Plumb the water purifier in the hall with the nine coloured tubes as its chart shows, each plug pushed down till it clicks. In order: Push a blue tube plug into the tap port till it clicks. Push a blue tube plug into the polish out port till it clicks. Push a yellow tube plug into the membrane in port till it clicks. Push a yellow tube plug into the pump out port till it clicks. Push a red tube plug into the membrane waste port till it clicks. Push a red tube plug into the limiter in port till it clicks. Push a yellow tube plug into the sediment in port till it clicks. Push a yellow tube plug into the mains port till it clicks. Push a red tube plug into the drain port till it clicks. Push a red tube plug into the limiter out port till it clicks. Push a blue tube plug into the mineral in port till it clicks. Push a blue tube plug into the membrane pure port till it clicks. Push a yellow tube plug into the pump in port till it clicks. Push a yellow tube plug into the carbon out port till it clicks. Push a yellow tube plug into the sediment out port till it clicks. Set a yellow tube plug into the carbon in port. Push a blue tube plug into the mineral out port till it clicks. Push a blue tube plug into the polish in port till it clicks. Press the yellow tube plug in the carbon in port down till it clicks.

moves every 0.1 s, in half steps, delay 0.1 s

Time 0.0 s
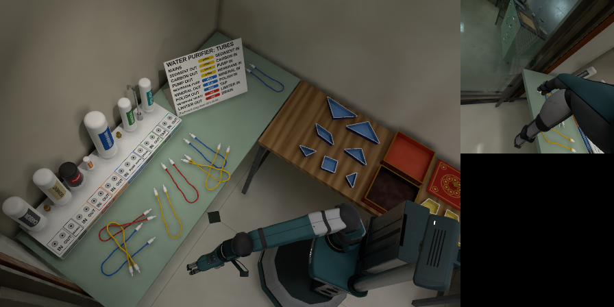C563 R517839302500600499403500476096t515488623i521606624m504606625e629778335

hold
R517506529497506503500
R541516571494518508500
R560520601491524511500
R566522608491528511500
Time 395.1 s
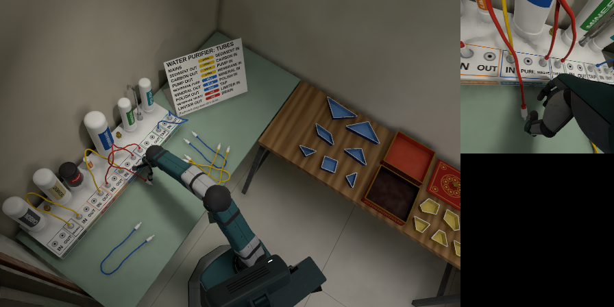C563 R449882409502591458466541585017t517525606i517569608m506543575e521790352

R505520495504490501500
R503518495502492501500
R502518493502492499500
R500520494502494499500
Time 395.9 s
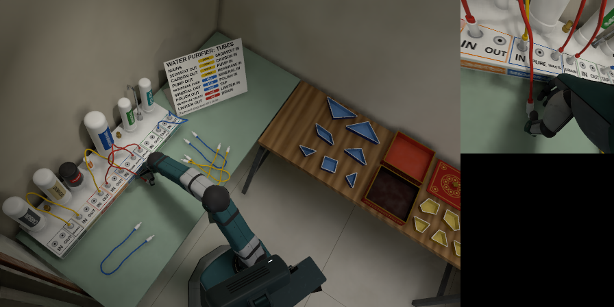C563 R449890406506592461458538582017t517525606i517569608m506543575e520791352

R492512486
hold
hold
hold
Rt501505500i501495500
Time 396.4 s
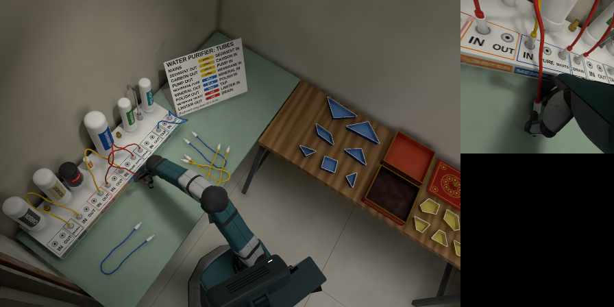C563 R448893404507592461457538582017t517525606i517569608m506543575e519791351

hold
Ri501495500
Ri500495500
Rt500501500i500495500
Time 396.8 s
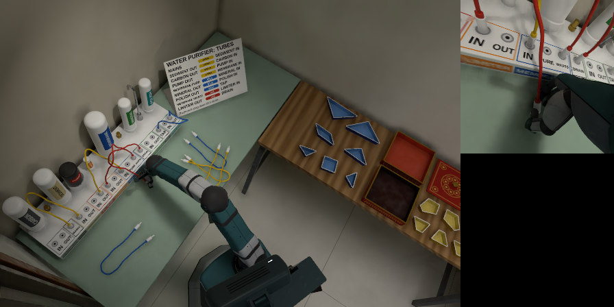C563 R448893404507592461457538582009t518530606i518563608m506543575e519791351

Rt500502500i500495500
Rt500503500i501495500
Rt499500500
Rt500505497i501494496m500500498
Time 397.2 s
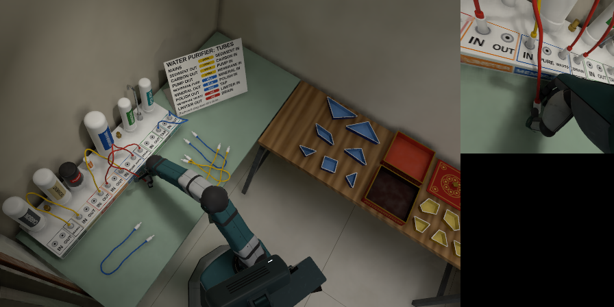C563 R448892404507592461457538582005t518531607i518559609m506543575e519791351

Rt501512494i502489493m500500497
Rt502517491i503486490m500500497
Ri503487492m500500497
Rt502517490i503485491m500500497
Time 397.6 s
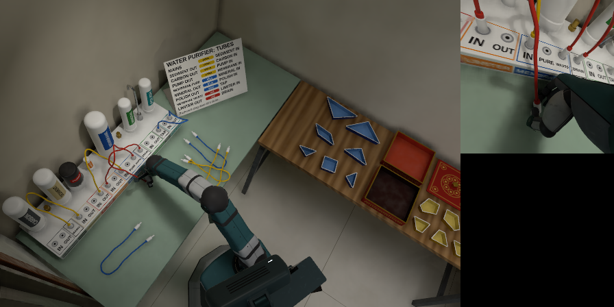C563 R448893404507592461457538582003t518532607i518557607m506544571e519791351

Rm500500497
Rm500500497
hold
Rt502516491m500500497
